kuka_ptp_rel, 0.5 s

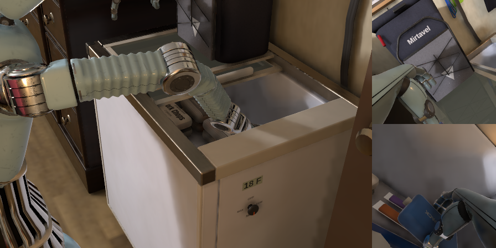R joints 110 36 -142 65 40 -21 122, 786 -188 535, -8 -2 -100, 99 -9 -7, 89, tips 16 34 128, 25 140 127, 6 140 127, -11 141 122, -28 134 106. L joints 56 91 0 137 72 -76 60, 552 194 922, 12 -10 -99, -98 12 -13, 108, tips 16 -23 126, 25 -155 127, 6 -155 127, -11 -156 122, -28 -156 103. Torso joints 143. Camera 11 -1092 1475, 40 72 -57, 87 -49 0

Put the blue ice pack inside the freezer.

R: PTP_REL {A1 -11.31, A2 -5.64, A3 8.90, A4 -6.93, A5 10.74, A6 -18.72, A7 -5.13}
R: GRIP(73.6)
L: PTP_REL {A1 -0.42, A2 -0.10, A3 0.02, A4 0.12, A5 -0.27, A6 0.13, A7 0.06}
SET_torso({t1 1.6})
